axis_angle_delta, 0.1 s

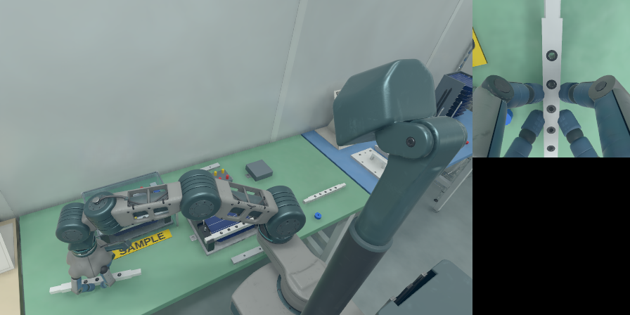R 385 495 65, 1 0 -100, -52 86 0, 26, tips 0 -22 157, 23 0 158, 0 23 157, -23 0 157. Base. Camera -150 453 921, 62 -45 -64, -52 -85 10

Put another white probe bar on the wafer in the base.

position: 0.0 0.0 3.0; rotation: -0.98 0.21 0.04 0.1; gripper: 1.2; thumb: 0.0 0.8 -0.3; index: -1.3 0.0 -0.5; middle: 0.0 -1.2 -0.5; ring: 1.1 0.0 -0.5
base: 0.0 0.0 0.0
